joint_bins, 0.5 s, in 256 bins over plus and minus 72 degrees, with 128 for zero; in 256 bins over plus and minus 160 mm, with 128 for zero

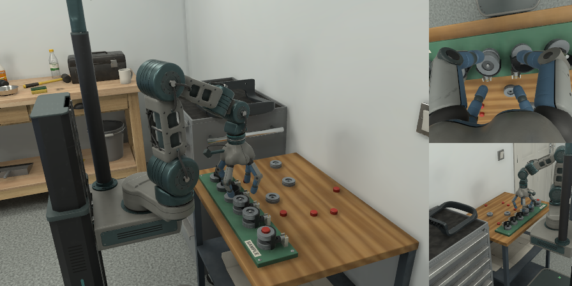R joints 64 -87 -11 137 3 52 -18, 366 -67 98, 4 -2 -100, 79 62 2, 85, tips 0 -52 158, 52 0 157, 0 52 157, -52 0 158. Torso joints 504. Base. Camera -38 -1086 714, 28 88 -39, 95 -31 -3

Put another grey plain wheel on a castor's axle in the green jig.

119 138 169 83 124 135 131 135 128 128 128 128 128 128 128 128 128 128 128 128 128 128 128 128
